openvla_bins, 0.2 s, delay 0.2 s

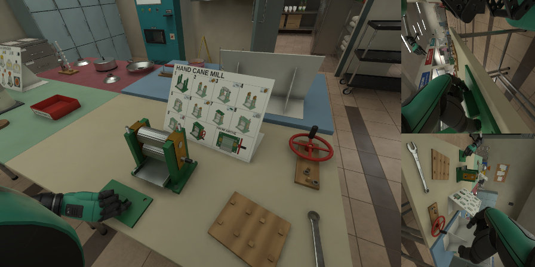R 460 56 248, 23 -7 97, -97 -12 22, 26, tips 15 19 124, 15 76 125, 6 43 74, -10 40 66, -21 39 60. L -255 202 538, 39 -4 92, -90 -24 37, 45, tips 15 -4 125, 15 -86 126, 6 -43 75, -10 -40 66, -21 -39 59. Base. Head 26 33. Camera 1307, -5 -77 -64

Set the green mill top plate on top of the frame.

128 128 128 128 128 128 69 128 128 128 128 128 128 128 128 128 128 128 128 128 128 128 128 128 128 128 128 128 100 128 127 128 128 126 128 128 128 128 128 128 128 128 128 128 128 128 128 128 128
